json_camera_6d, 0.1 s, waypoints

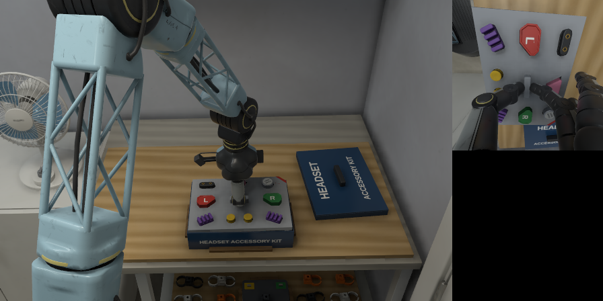R 33 118 1172, 6 74 67, 0 -67 74, 7, tips 0 -18 175, 30 100 175, 0 13 178, -30 100 175. Base. Camera 943, -3 -78 -63
{"arm": {"position": [0.033, 0.118, 1.172], "rotation": [-0.998, 0.042, 0.039, 0.001, -0.671, 0.741], "gripper": 0.007, "thumb": [0.000, -0.018, 0.175], "index": [0.030, 0.100, 0.175], "middle": [0.000, 0.013, 0.178], "ring": [-0.030, 0.100, 0.175]}, "base": [0.000, 0.000, 0.000]}

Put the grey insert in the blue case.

{"arm": {"position": [0.034, 0.123, 1.179], "rotation": [-0.999, 0.029, 0.028, 0.002, -0.656, 0.755], "gripper": 0.000, "thumb": [0.000, 0.000, 0.167], "index": [0.030, 0.099, 0.175], "middle": [0.000, -0.015, 0.162], "ring": [-0.030, 0.099, 0.175]}, "base": [-0.001, 0.000, 0.001]}
